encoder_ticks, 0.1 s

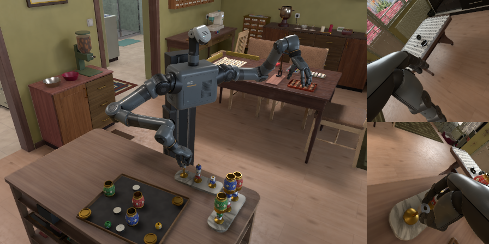R joints -15 65 -2 134 80 -62 -32, 402 -252 93, 1 0 -100, 44 90 0, 7, tips 17 31 123, 25 64 124, 6 45 64, -14 43 56. L joints 0 77 47 120 85 -103 20, 422 462 445, 0 0 -100, -100 0 0, 96, tips 17 13 122, 29 -106 123, 6 -107 125, -18 -107 121. Torso joints 675. Camera 1441 -857 1020, -76 43 -49, 49 87 2
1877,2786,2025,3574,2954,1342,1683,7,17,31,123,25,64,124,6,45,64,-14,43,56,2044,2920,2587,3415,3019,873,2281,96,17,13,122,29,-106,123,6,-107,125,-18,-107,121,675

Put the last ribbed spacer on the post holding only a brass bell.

1878,2784,2017,3570,2948,1346,1679,0,19,42,120,24,52,120,6,45,64,-14,43,56,2044,2920,2587,3415,3019,873,2281,96,17,13,122,29,-106,123,6,-107,125,-18,-107,121,675
